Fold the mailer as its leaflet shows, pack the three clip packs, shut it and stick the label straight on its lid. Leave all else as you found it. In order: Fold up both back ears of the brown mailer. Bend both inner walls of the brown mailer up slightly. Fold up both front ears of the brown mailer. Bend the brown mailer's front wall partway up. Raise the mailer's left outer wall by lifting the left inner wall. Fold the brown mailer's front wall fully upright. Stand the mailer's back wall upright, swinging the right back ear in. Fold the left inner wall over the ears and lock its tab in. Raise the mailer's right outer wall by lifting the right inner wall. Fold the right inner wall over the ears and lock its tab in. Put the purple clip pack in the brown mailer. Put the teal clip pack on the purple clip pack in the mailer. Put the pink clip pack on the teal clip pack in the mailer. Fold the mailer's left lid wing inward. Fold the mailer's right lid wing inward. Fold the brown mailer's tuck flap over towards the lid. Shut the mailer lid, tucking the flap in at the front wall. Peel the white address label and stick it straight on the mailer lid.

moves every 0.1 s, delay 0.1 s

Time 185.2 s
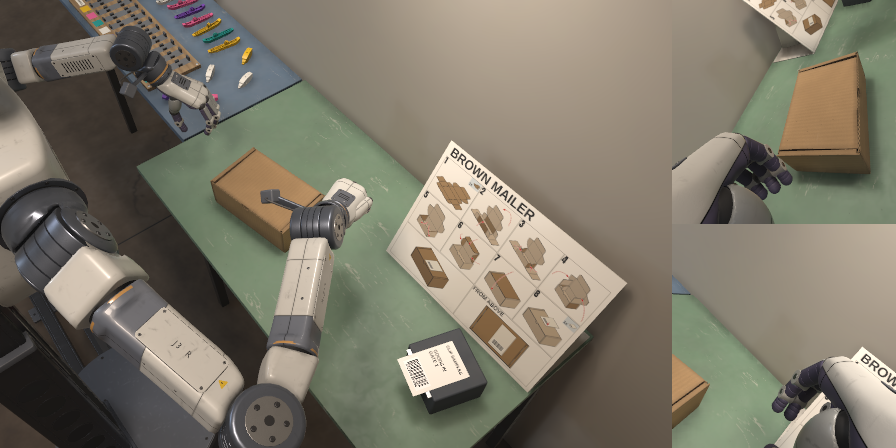C554 R498730424499596528548476584029t515525624i523569625m506569625r490540566l479539560e473689308 L415746496499600495400500509040t515480625i521426625m504426625r488425622l473423609e312715507

hold
R499501500 L499500500
hold
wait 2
R500500501
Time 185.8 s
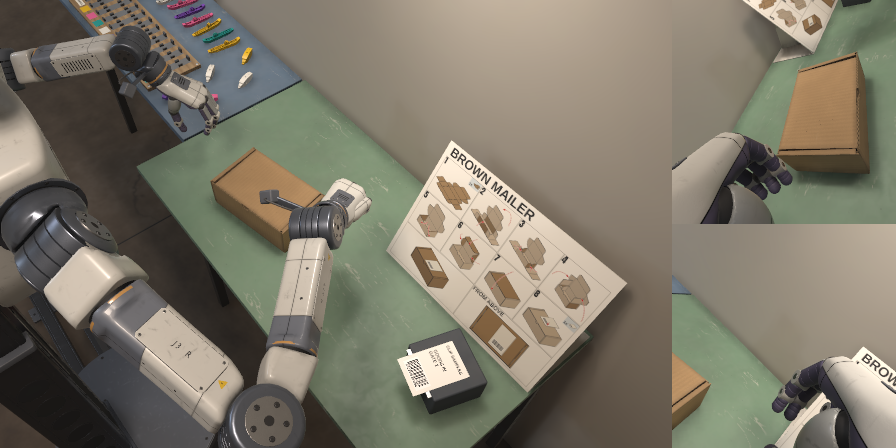C554 R497730424499596528548476584029t515525625i523569625m506569625r490540566l479539560e473689308 L415746496499600495400500509040t515480625i521426625m504426625r488425622l473423609e311715507

R500499503501499499500
R500498507503499499500
R499497511506500498500e497514504
R499496514509500498500e494521504
